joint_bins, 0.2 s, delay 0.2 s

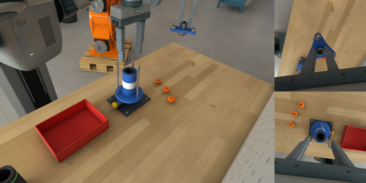R joints 119 13 -96 91 -63 90 -84, 556 22 233, 0 0 -100, -33 -94 0, 74. L joints 122 34 -106 72 -66 101 -43, 680 284 283, 0 0 -100, 98 18 0, 27. Torso joints 615. Camera 797 -474 541, -28 69 -66, 91 42 5

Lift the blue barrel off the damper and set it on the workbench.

124 129 126 133 124 123 133 148 128 128 128 128 128 128 128 1 128
